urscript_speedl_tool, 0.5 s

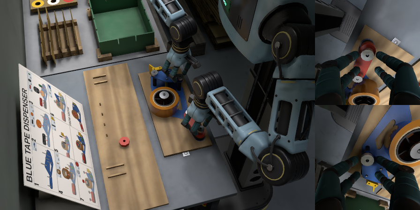R 61 972 895, -6 100 6, -70 0 -71, 32, tips 19 -24 131, 19 24 131, -19 24 131, -19 -24 131. L 123 996 681, -6 100 6, -70 0 -72, 32, tips 18 24 131, 19 -24 131, -19 -24 131, -19 24 131. Base. Camera 1063, -1 79 61, 100 1 0

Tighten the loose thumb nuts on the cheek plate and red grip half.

speedl(in_tool([0.000, 0.007, 0.001, -0.05, 0.00, -0.45]), a=5) # right
rq_move(182) # right
set_thumb([0.000, 0.000, 0.000]) # right
set_index([0.000, 0.000, 0.000]) # right
set_middle([0.000, 0.000, 0.000]) # right
set_ring([0.000, 0.000, 0.000]) # right
speedl(in_tool([0.001, 0.007, -0.001, -0.03, 0.00, -0.44]), a=5) # left
rq_move(182) # left
set_thumb([0.000, 0.000, 0.000]) # left
set_index([0.000, 0.000, 0.000]) # left
set_middle([0.000, 0.000, 0.000]) # left
set_ring([0.000, 0.000, 0.000]) # left
set_base([0.000, 0.000, 0.000])
